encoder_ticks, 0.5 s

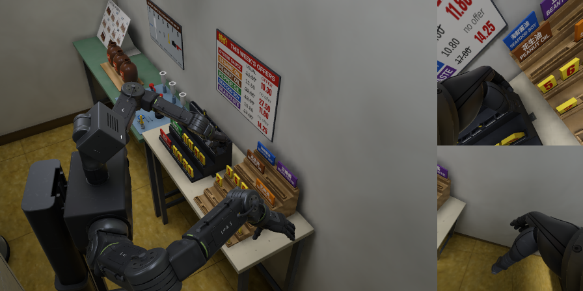R joints -29 134 41 109 97 -56 53, 528 -226 405, 0 0 -100, 100 0 0, 81, tips 13 -10 103, 18 89 104, 3 90 105, -11 90 102, -24 88 86. L joints 101 80 -114 116 52 -59 71, 496 378 179, 0 -5 -100, -93 -36 2, 11, tips 12 -23 104, 13 -56 105, 5 -37 62, -9 -34 56, -18 -33 50. Torso joints 740. Base. Camera 251 -849 1344, 14 73 -67, 98 -19 0
1719,3570,2520,3288,3155,1407,2656,81,13,-10,103,18,89,104,3,90,105,-11,90,102,-24,88,86,3199,2953,749,3366,2641,1380,2859,11,12,-23,104,13,-56,105,5,-37,62,-9,-34,56,-18,-33,50,740,0,0,2048

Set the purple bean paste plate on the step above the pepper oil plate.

1720,3568,2519,3291,3155,1407,2657,81,13,-10,103,18,89,104,3,90,105,-11,90,102,-24,88,86,3199,2676,786,3152,2735,1381,2909,11,12,-23,104,12,-56,105,5,-37,61,-9,-34,56,-18,-33,49,741,0,0,2048
